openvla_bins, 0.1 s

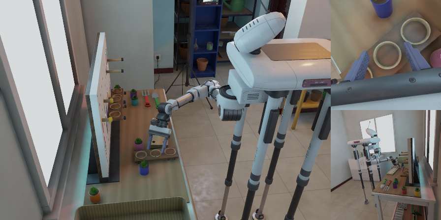R -51 208 1597, -23 97 -11, -94 -19 29, 69. Base. Camera 1116, 0 -83 -55

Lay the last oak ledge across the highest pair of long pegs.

128 131 130 128 128 128 68 128 128 128
